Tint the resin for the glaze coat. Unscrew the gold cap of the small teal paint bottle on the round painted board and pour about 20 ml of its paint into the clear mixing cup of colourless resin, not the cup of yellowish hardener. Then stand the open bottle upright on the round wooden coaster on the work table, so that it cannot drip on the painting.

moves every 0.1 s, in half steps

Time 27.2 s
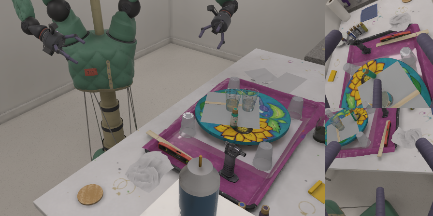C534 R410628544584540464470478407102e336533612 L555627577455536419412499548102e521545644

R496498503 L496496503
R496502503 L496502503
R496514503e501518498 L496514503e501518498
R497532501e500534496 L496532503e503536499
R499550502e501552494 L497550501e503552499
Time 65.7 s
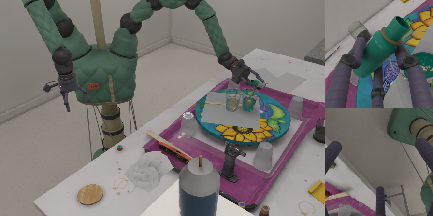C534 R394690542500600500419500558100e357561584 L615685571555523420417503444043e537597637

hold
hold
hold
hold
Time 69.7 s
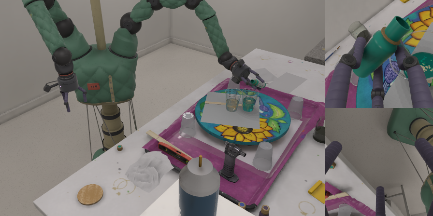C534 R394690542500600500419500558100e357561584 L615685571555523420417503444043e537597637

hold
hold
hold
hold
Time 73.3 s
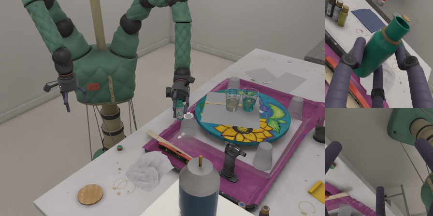C534 R394690542500600500419500558100e357561584 L513677505488518402446416491043e516587604

L377520424499516502500
L374522425499518502500
L375520423500518500500
L377520424500518500500
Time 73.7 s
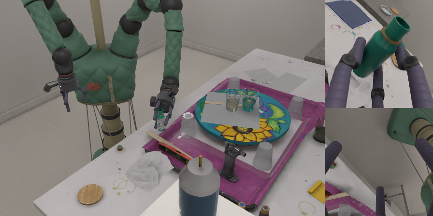C534 R394690542500600500419500558100e357561584 L495681493479518404446416496043e510592593

L377520424500518500500
L377520424499516502500
L377520424499516502500
L377520424501516503500
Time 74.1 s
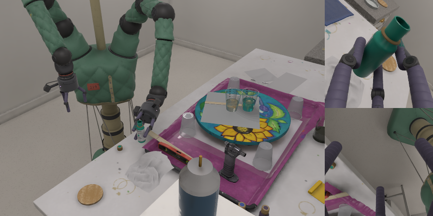C534 R394690542500600500419500558100e357561584 L475685481470518406446416501043e501598582

L377520424502518501500
L377520424500518500500
L379520425499516502500
L382528427499514502500
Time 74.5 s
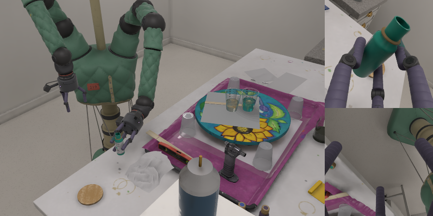C534 R394690542500600500419500558100e357561584 L455689468461518410447415506043e490606572

L389534431499514502500
L397546437500512500500
L408554442500508500500
L420566450
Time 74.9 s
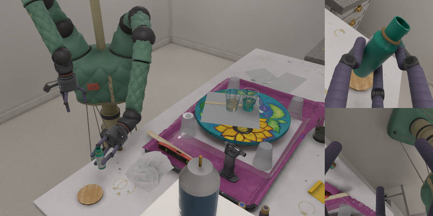C534 R394690542500600500419500558100e357561584 L436698455454517413448415510043e479618564

L430572456500502500500
L442572464
L451568468
L464554477
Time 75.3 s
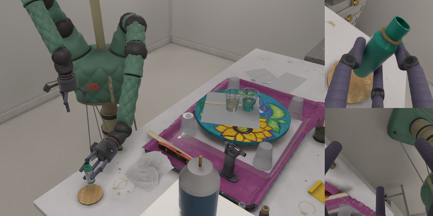C534 R394690542500600500419500558100e357561584 L426710449453518414449415511043e470632560

L474538485
hold
L495506497
hold
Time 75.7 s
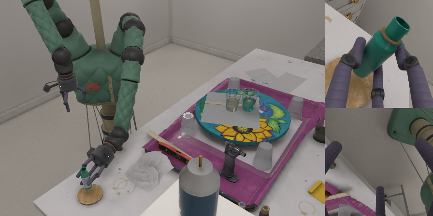C534 R394690542500600500419500558100e357561584 L424713447453518413449415510043e466639560

L501498503
hold
hold
hold
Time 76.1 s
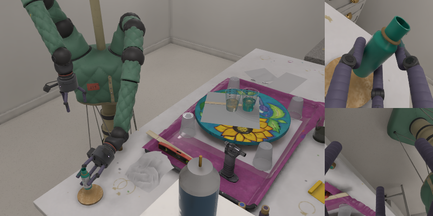C534 R394690542500600500419500558100e357561584 L424714447453518413448415510043e466639560

hold
L504496502
hold
hold
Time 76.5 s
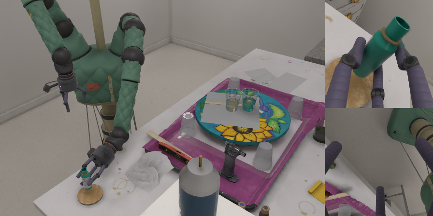C534 R394690542500600500419500558100e357561584 L424714447453518413448415510043e466639560

hold
hold
hold
hold
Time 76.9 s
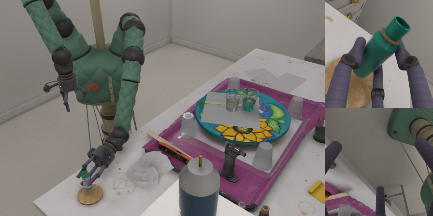C534 R394690542500600500419500558100e357561584 L424714447453518413448415510043e467639560

hold
hold
hold
hold
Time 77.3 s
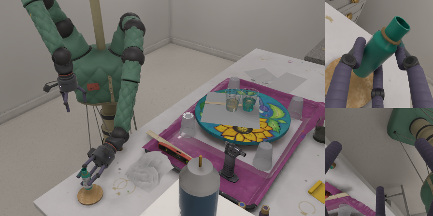C534 R394690542500600500419500558100e357561584 L424714447453518413448415510043e466639560

hold
hold
hold
hold
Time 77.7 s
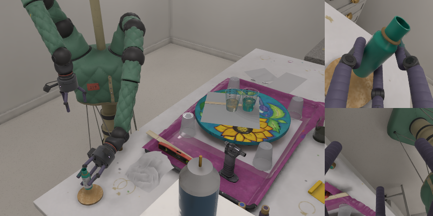C534 R394690542500600500419500558100e357561584 L424714447453518413448415510043e466639560

hold
hold
hold
hold
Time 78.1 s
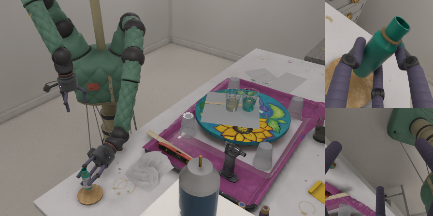C534 R394690542500600500419500558100e357561584 L424714447453518413448415510043e466639560

hold
hold
hold
hold
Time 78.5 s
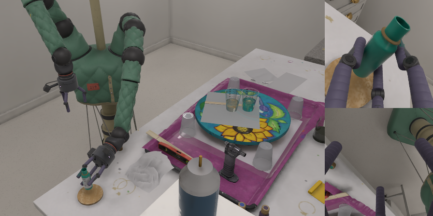C534 R394690542500600500419500558100e357561584 L424714447453518413448415510043e466639560

hold
hold
hold
hold
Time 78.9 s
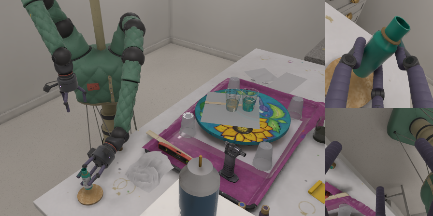C534 R394690542500600500419500558100e357561584 L424714447453518413448415510043e466639560

hold
hold
hold
hold
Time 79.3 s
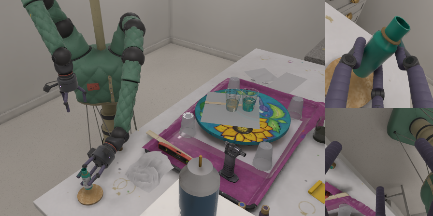C534 R394690542500600500419500558100e357561584 L424714447453518413448415510043e466639560

hold
hold
L500508504
L501522507
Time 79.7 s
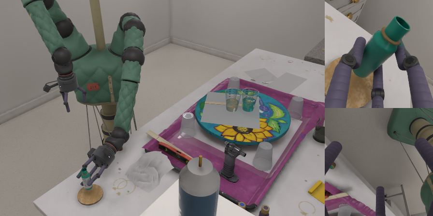C534 R394690542500600500419500558100e357561584 L424714447453518413448415510043e466640560

L501542507
L501550507
L499544506
L500530504
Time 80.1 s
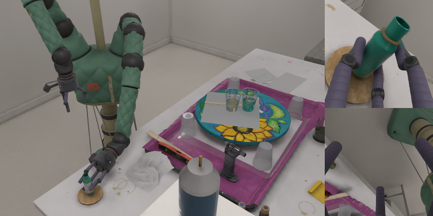C534 R394690542500600500419500558100e357561584 L424722448453518413449415511043e465647560

hold
L500504504500500500512
hold
hold
